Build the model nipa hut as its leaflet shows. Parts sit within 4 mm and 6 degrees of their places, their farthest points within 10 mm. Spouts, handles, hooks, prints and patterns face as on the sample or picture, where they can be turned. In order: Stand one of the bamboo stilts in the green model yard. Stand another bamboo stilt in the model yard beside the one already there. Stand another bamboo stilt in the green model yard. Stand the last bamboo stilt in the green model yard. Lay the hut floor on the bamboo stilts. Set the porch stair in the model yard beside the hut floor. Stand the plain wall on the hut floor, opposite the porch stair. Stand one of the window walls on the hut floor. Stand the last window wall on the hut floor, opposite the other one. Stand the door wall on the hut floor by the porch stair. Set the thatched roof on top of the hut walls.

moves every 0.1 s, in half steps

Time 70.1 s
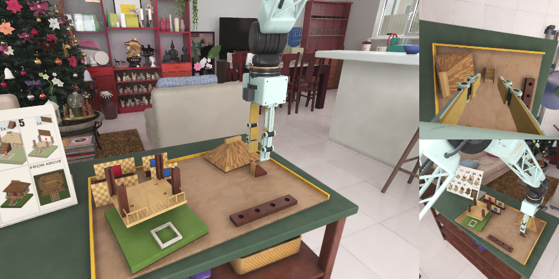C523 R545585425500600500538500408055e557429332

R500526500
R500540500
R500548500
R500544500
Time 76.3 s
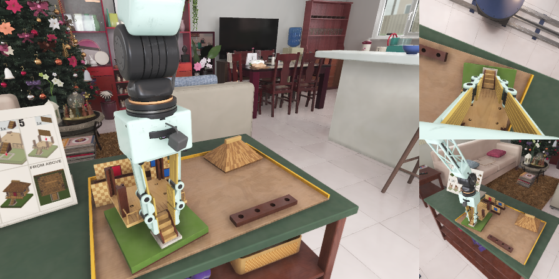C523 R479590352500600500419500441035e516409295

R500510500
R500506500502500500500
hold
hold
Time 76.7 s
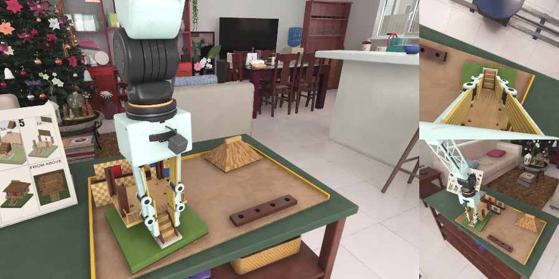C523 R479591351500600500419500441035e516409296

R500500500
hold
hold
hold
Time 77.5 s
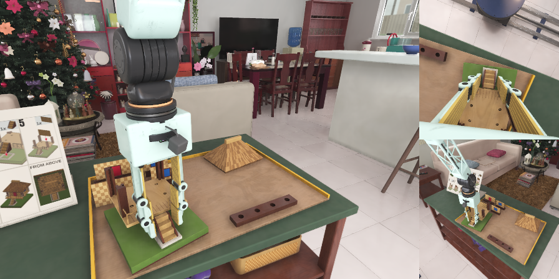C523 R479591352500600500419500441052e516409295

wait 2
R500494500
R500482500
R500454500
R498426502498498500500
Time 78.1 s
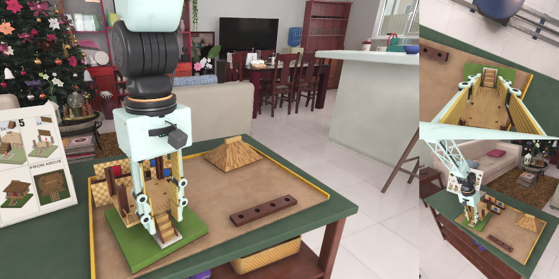C523 R479587352500600501419500441052e517407293

R489402509498490502500
R478398522496478504500
R459414537497460508500
R444436555495446512471
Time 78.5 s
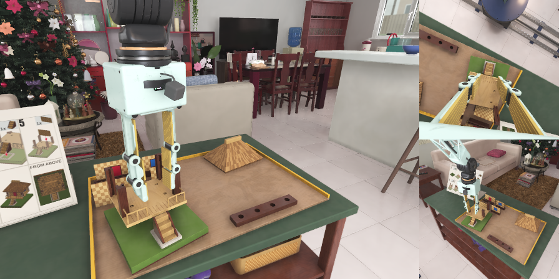C523 R475567355497600499429497430052e523400286

R435462563495438516500
R433482566497434518500
R429498568502432522500
R427502568504432524500
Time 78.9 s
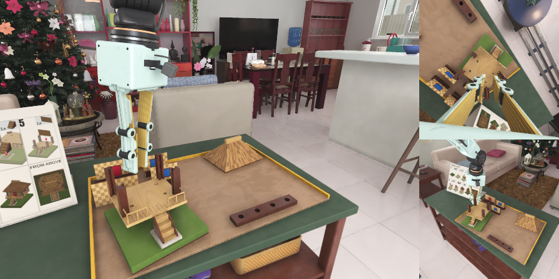C523 R461562368488599493468490406023e521406294

R429504570506432526500
R427514570508432527500
R427526570510432529500
R435548561510440527500
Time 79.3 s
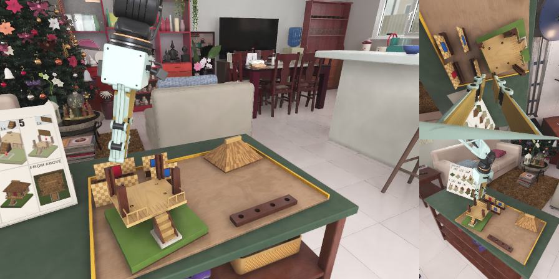C523 R447564382476596488518492402023e516418307

R448564550510452523500
R466572531507472515500
R485566515505488510500
R494546504
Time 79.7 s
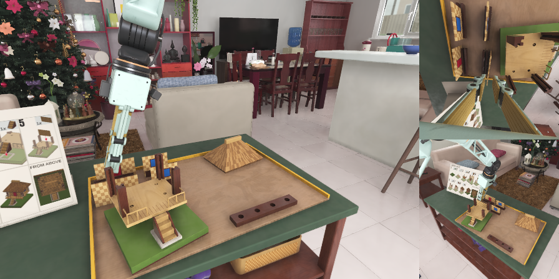C523 R439577389471594484541498409023e512430318

R500526502504500504500
R500510500
hold
hold
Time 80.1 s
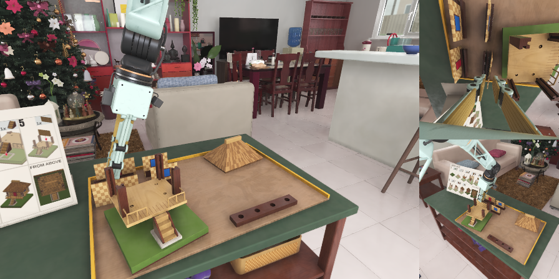C523 R439581389469594486541500409023e512431318

hold
hold
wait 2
R500504502
R500510502
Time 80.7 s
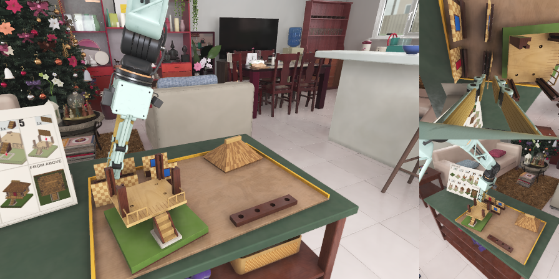C523 R439581389469594486541500409023e512431318

R500522502
R500534500
R500542500
R500540498
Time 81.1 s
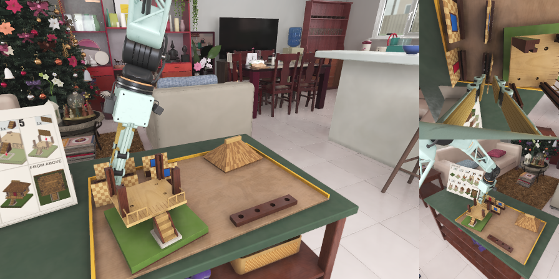C523 R439587390469594486541500409023e511434321

R500528500
R500516500
hold
hold
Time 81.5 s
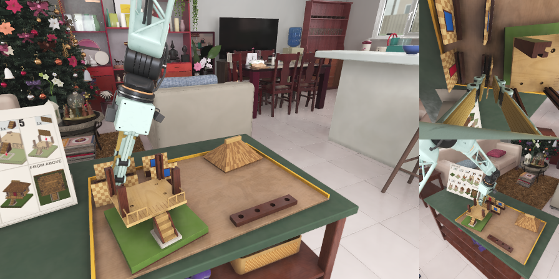C523 R439591389469594486541500409023e510436322

hold
R500500500500498500477
hold
R500500500500500500500
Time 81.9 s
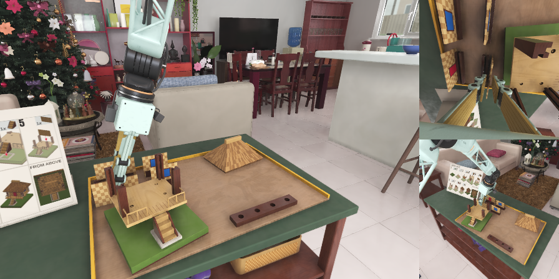C523 R439591389469594486542500409019e510436322

hold
hold
hold
hold
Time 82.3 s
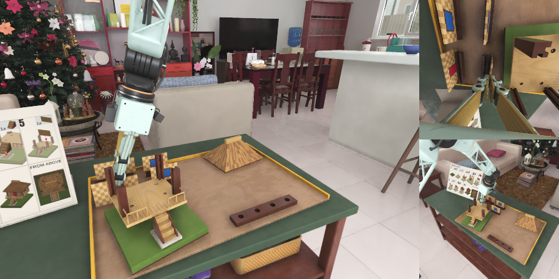C523 R439591389469594486542500409003e510436322

hold
R500492500
R500482500
R500458500
R500434500
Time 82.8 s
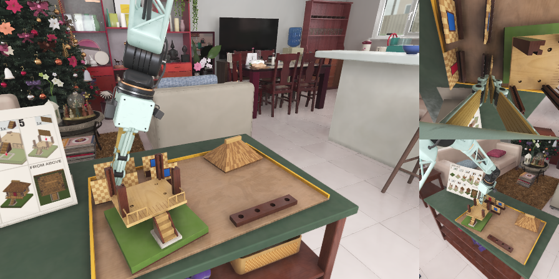C523 R439589389469594486541500409003e511434320

R500414500
R500408500
R500406500
R506406498498498500500
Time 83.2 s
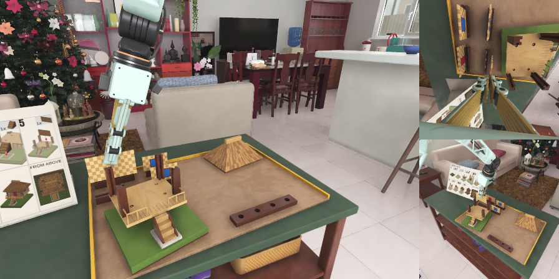C523 R439569389469594487541501409003e514425314

R525410490498492500500
R547416482498484500500
R568434474498478500500
R576458470498476500500
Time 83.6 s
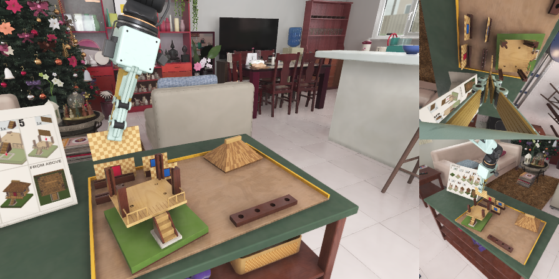C523 R446553387470594485548502412003e521416307

R564488475496480498500
R541508483496486498500
R517520493
R506518498
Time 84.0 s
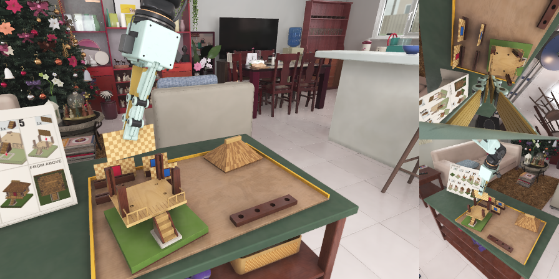C523 R457551382471594480558500419003e526413307

hold
hold
hold
hold
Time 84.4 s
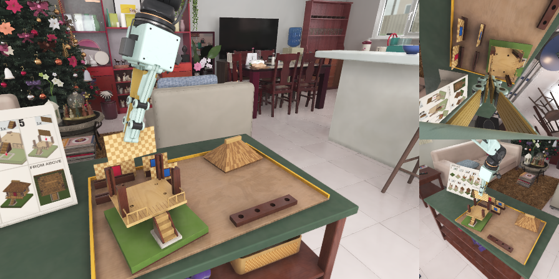C523 R457552382472594480558500419003e525414307

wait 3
R502500500
R504502500500498502500
R504504500
R502508502
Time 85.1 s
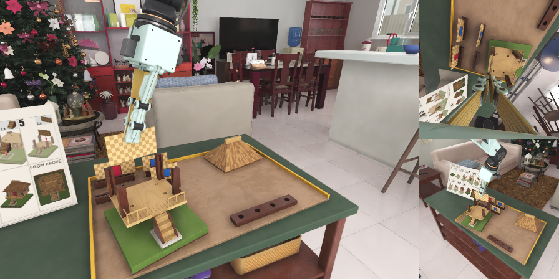C523 R458553382471594480559501419003e526414307

R500510500
R500512500
R500512498
R500512500
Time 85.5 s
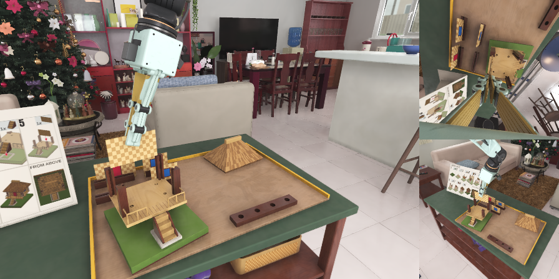C523 R458555382471594480559501419003e526415308

R500512500
R500510500
hold
R500502500
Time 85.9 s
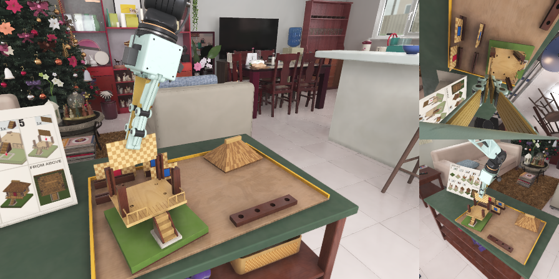C523 R458557382471594480559501419003e525415309

hold
hold
R500504500
R500508500
R500520500
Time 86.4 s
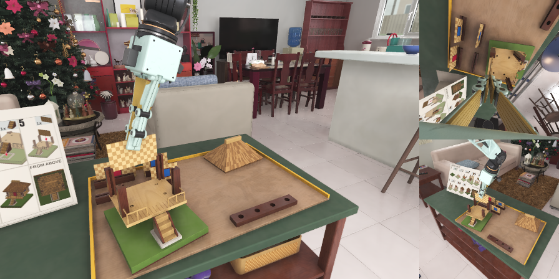C523 R458558382471594480559501419003e525416309

R500528500
R500536500
R500536500
R500538500
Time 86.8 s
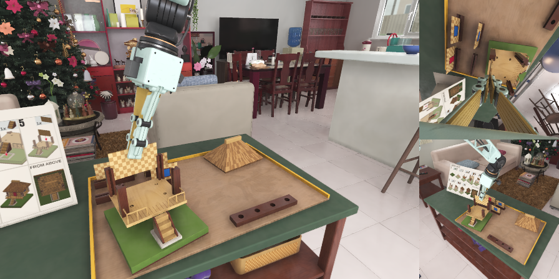C523 R458563382471594480559500419003e524418312

R500538500
R500536500
R500532500
R500522500
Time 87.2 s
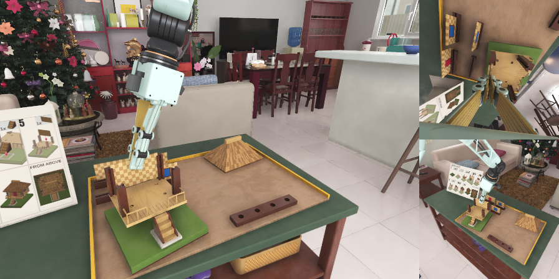C523 R458572382471594480559500419003e523422314

R500514498
hold
hold
hold
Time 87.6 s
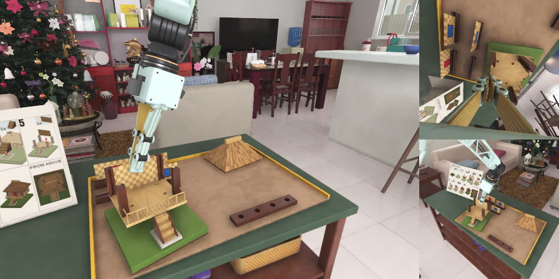C523 R458573382471593480559501419003e523422315

R500504500500500498513
hold
hold
hold
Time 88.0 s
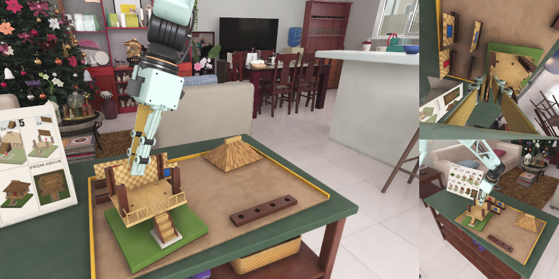C523 R458574382471594480559500419019e522422315

hold
hold
hold
R500488500500500500504
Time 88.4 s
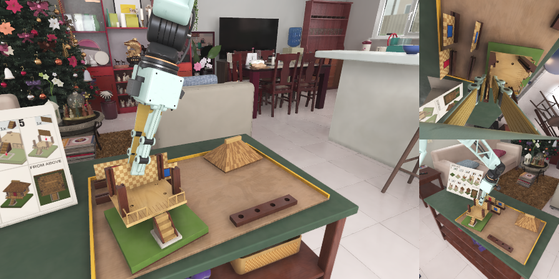C523 R458574382472594480559500419019e522422315

R500472500
R500448502
R502436506
R510446525500504500500
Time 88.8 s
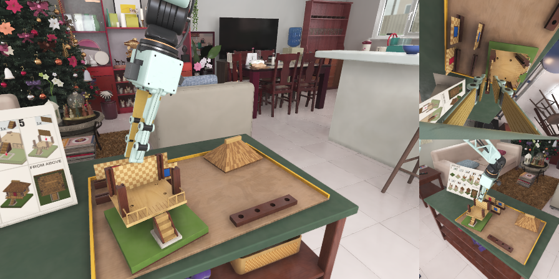C523 R458563383471594480558501419023e524418312

R520468549500508500500
R532492578498514500500
R542502595498518500500
R544516603500520500500
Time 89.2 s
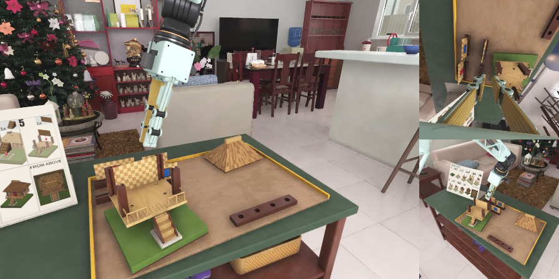C523 R465561399470594482550499413023e528422317

R537530589502518500500
R525552560502512500500
R513570531502508500500
R503578512
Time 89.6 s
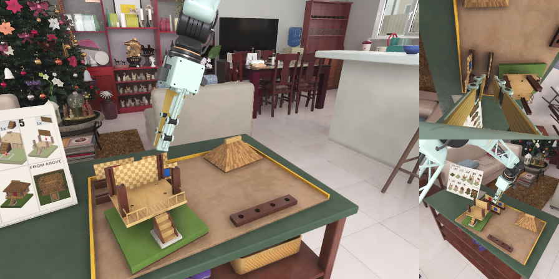C523 R470572410469594484543499410023e530431327

R500570504
R500548500
R502526498
hold
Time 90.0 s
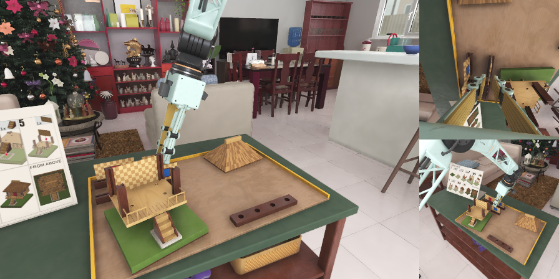C523 R470580410469594485543500410023e529436330

hold
R498500500
hold
hold
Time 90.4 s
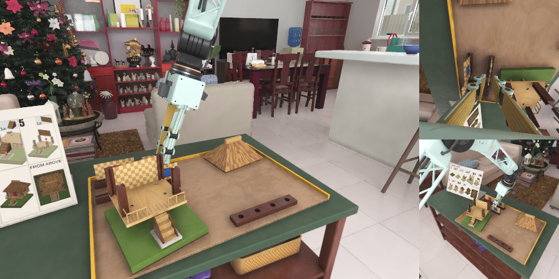C523 R469581410469594485543500410023e529435330

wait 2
R500504500
R502510500
R500524500
R500534500
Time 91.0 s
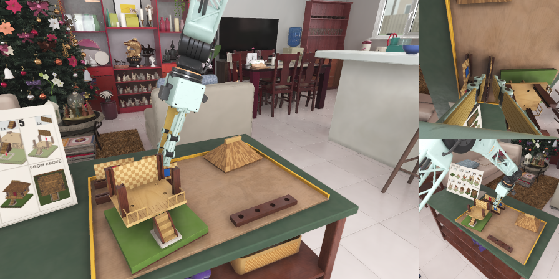C523 R470583410469594485543500410023e529436331

R500542500
R500540500
R500528500
R500516500
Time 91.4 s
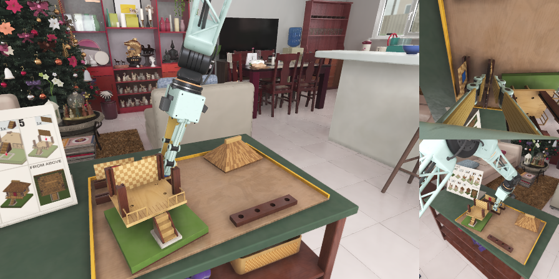C523 R470591410469594485543500410023e528440334

hold
hold
hold
R500500500500500500477
hold
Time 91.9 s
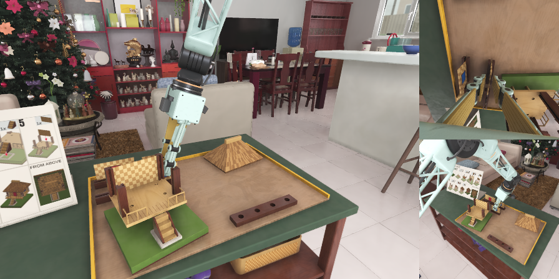C523 R470591410469594485543500410023e528441334

hold
hold
hold
hold
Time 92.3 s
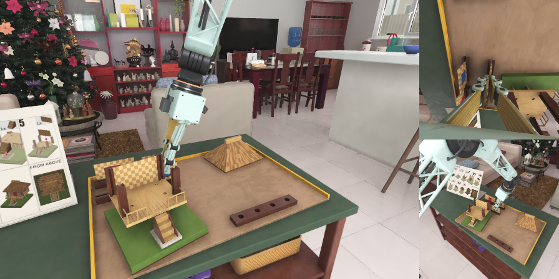C523 R470591410469594485543500410003e528441334

hold
hold
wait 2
R500492500
R500480500
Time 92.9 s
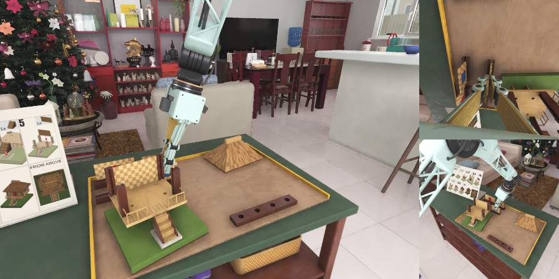C523 R470590410469594485543500410003e528440334

R500454500
R500432498500502498500
R503414490500514496500
R506408477500528494500
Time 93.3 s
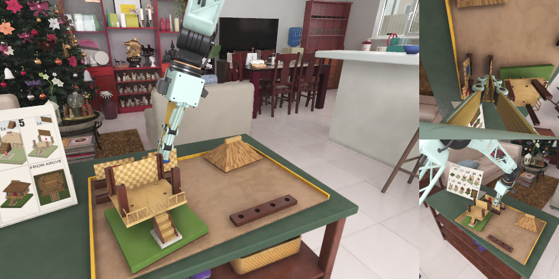C523 R470576409469594487536499407003e529433328

R511404463499548492500
R512406453499564490500
R514416447499570490500
R514422449501568492500
